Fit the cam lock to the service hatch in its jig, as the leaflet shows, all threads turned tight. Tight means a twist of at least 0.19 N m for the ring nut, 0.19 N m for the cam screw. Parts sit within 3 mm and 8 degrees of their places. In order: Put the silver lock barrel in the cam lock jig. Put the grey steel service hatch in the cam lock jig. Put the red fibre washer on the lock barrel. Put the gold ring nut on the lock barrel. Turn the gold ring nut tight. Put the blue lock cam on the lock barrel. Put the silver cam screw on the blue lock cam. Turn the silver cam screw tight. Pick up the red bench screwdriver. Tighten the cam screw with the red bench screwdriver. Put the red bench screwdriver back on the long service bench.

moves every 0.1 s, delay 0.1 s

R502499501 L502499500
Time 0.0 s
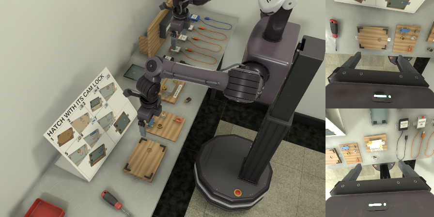C551 R519711524500600500542500591110e602633547 L488735422500600500542500591110e558650396

R502500501
hold
Re496497500 L501500501e496498500
Re495495500 Le495496499
Re494493501 Le495495498
Re494493501 Le495495498
Re493491501 Le495493498
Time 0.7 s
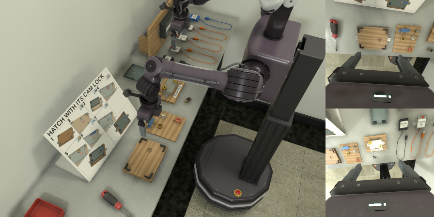C551 R519711524501600500542500591110e601630547 L488735422500600500542500591110e557649395

Re492490501 Le494492497
Re492489502 Le493492497
Re491488501 Le493491497
R501500500e491487501 Le493490497
Re490486501 L502500500e492489497
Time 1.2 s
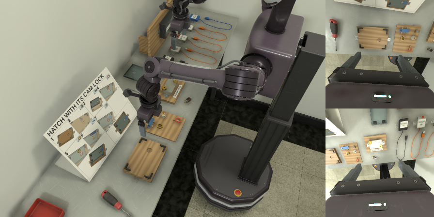C551 R519711524500600500542500591110e599624549 L488735422500600500542499591110e555644393

Re490486501 Le491489497
R502500501e489486501 Le491489498
Re489486501 Le491489498
Re489486501 Le491489498
Re489487500 Le491489499
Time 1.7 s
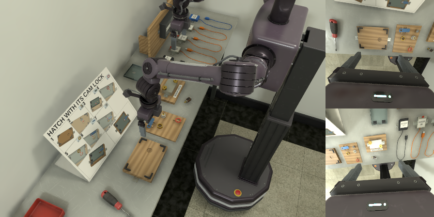C551 R519711524501600500542500591110e593614550 L488735422500600500542499591110e551636391

Re489488500 Le491489499
Re488488500 Le491490499
Re488488500 Le491490499
Re488488499 Le491490500
Re488488499 Le490490500
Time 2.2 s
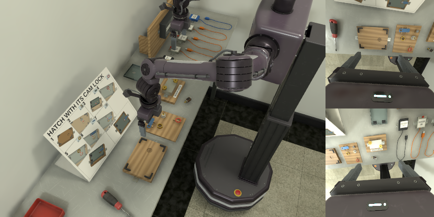C551 R519711524501600500542500591110e589607551 L488735422500600500542500591110e548631390

Re488488499 Le490489501
Re488489499 Le490489501
Re488490499 L502498501e491490501
Re488490498 Le491490501
Re489491498 Le491491501
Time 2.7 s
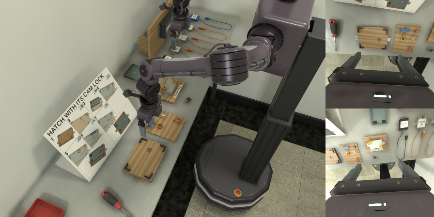C551 R519711524501600500542500591110e583599550 L488735422500600500542500591110e543624390

R501498500e490493499 Le492493502
Re492495499 Le493494502
R502499501e493496498 Le494495502
Re494497498 Le495496501
L502498500
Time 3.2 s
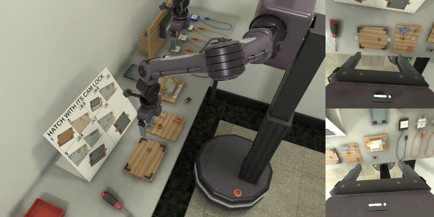C551 R519711524500600500542500591110e580596550 L488735422500600500542500591110e540621390

Re496500499 Le497498502
hold
hold
L502498500
hold
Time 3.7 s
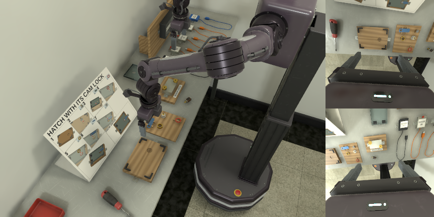C551 R519711524500600500542500591110e579595550 L488735422500600500542499591110e540620390

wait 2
B500500496
B500500486
B500499472
B500499458
B500498445
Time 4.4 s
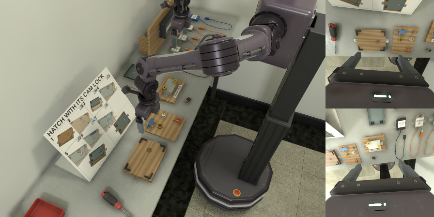C551 R520711528500600500546499589110e582595552 L485735427500600501546499589110e536620394

R502499502 B500498437
B500498432
B500498430
B500498431
B499498436
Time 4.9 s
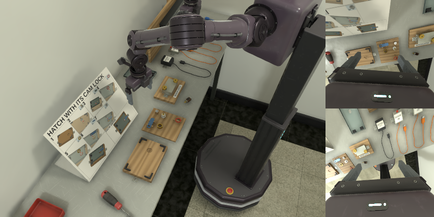C551 R534711553500600500566500575110e599594561 L475735464500600500566500575110e516620419

B499498444
B500499454
B500499468
B500499482
hold
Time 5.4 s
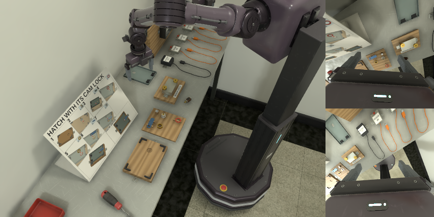C551 R549711570500600500580500560110e615594565 L474735495500600500580500560110e505620442

hold
hold
hold
hold
R513504506500505500500 L508507496500506500460
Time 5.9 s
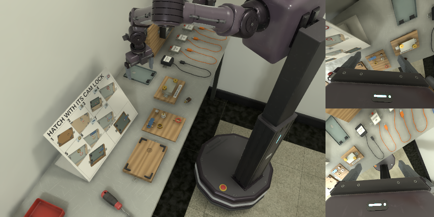C551 R550711570501600500580500560110e616594565 L474735496501600500580499560110e505620443

R525509512500510500500 L514516490500513500460
R536513518500515500500 L521524485500519501460
R544515522500519501500 L525530481500524501500
R549517525500522501500e528509539 L528536478500528500460e496509501
R550519526500523500500e536520551 L530538477500530500460e495511503
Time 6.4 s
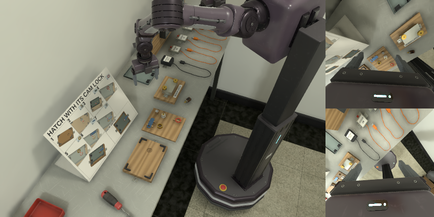C551 R564717578500600500591500541110e623594573 L482746490500600500594500535087e505622442

R551520527500523500500e543529553 L529538478500530500460e494515502
R552519527500522500500e549534548 L527536480500528500460
R551519526500522500500e554539542 L524533482500525501471
R551519526500523499500e557543534 L521529484500522501500
R551519525500523499500e560546524 L516525487500518500500
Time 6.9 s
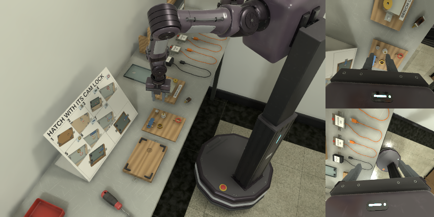C551 R595729595499600499600501493110e657614604 L498768478500600500597500477027e501633442

R551519526501523500500e563548514 L511522491501513500500
R551519527501523500500e563547504 L506517496501507500500
R551519527500522500500e560546495 L503512499
R551520526500522500500e554539487 L501506499
R550519526500522500500e543529483
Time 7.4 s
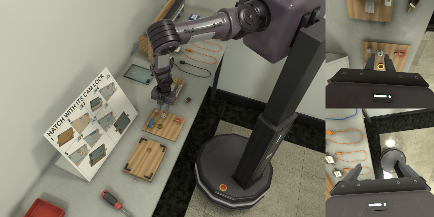C551 R619739608499600500589500455110e686636606 L501778475500600500592500461027e501643438

R544516523500520500500
R539515520501518500500
R532513516501514500500e519512488
R526509513500512500500
R520507510500509499500
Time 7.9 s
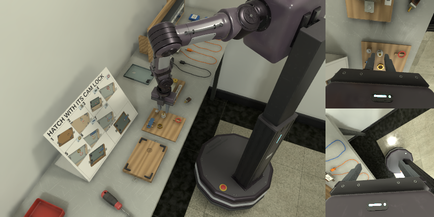C551 R643748620499600500568500426110e705647596 L501779475500600500592500461027e501643438

R513505507501506500500
R507502503500503500500
R503500500500501500500
R500499499
hold
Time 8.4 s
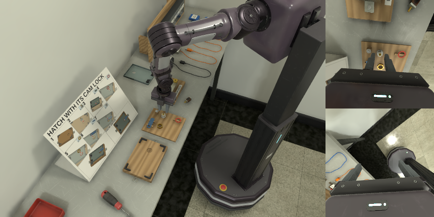C551 R649751624500600500560500420110e708648594 L501779475500600500592500461027e501643438

hold
hold
R501499499 L501499498
L501498498
hold
hold
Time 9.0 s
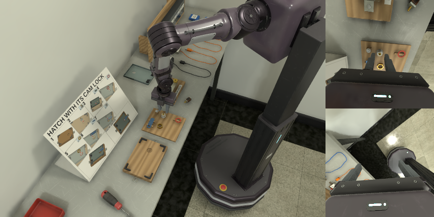C551 R649750624500600500560500420110e709648594 L501779475500600500592500461027e501643438

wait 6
L501500499500484500500
L501501498500468500500
L500501497500463501500
L500501497500463500500e511518480
L501501498500463500500
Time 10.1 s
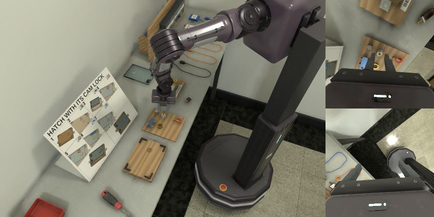C551 R649750624500600500560500420110e709648594 L501779474500600500600500506027e505649430

L501501498500463500500
L501501498500462500500
L501501499500462500500
R501499499 L501501498500463500500
L501501498500463500500e502503498
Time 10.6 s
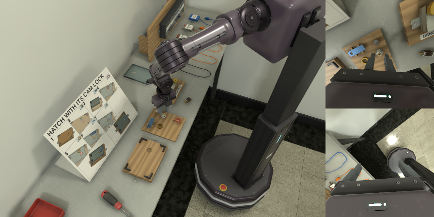C551 R649750624500600500560500420110e708648594 L501781474500600500575500566027e508652427

L500501498500463500500
L500502499500465501500
L500507499500474501500
L501512498501484500500
L501512498501493500500
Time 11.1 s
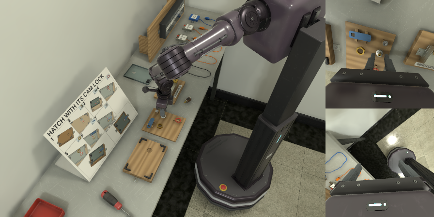C551 R649750624500600500560500420110e709648594 L501783474499600499520501598027e510658424

L501509498
L501506499500500500500
hold
L501500500
hold
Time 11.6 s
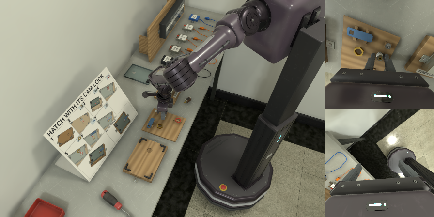C551 R649750623500600500560500420110e709648594 L501788473500600500514500599027e515665421

hold
hold
L501500499500500500473
hold
L500499499
hold
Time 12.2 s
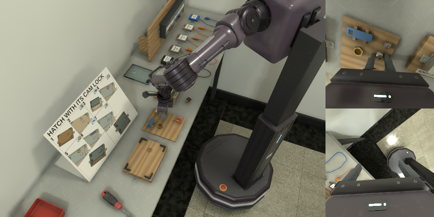C551 R649750623500600500560500420110e709648594 L501788474500600500514500599027e515666421

hold
hold
L501494498500502500500
L500485496500505500500
L499480495500508500500
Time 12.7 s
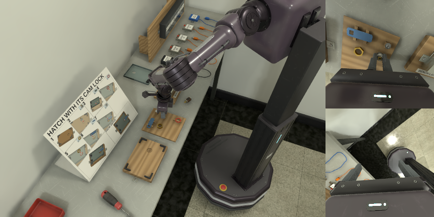C551 R649750623500600500560500420110e709648594 L501786473500600500516500599015e512660423

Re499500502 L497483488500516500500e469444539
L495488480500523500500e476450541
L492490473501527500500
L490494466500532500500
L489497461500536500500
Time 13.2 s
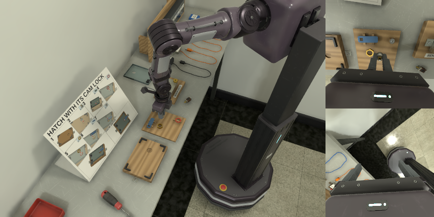C551 R649751624500600500560500420110e709649594 L499779465500600500548500588015e502639438

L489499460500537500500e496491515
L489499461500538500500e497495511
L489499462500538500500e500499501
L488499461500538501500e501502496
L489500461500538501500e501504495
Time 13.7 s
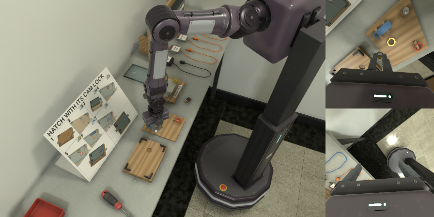C551 R649750623500600500560500420110e709649593 L492778444500600500594500535007e500633444

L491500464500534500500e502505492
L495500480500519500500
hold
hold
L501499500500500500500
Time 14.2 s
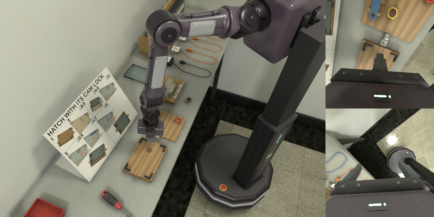C551 R649750623500600500560500420110e709648594 L488779430500600501599500489000e501635442

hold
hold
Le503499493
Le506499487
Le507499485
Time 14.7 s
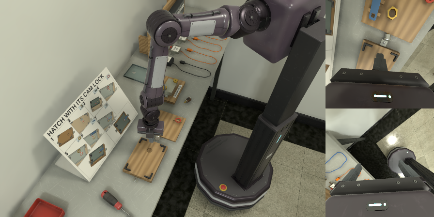C551 R649750623500600500560500420110e709649594 L488779430500600501599500489000e502635439

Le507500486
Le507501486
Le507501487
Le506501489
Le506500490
